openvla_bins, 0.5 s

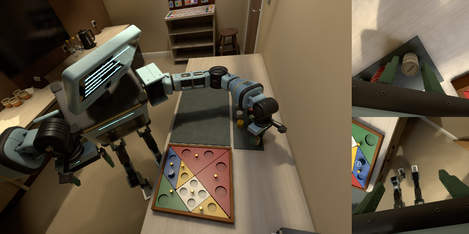R -278 191 583, 17 69 70, -86 45 -23, 110. L 394 106 827, 18 69 71, -83 49 -27, 46. Base. Camera 767, -17 -69 -70

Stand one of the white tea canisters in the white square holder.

128 128 128 128 128 128 255 127 122 122 127 128 128 50 128 128 128
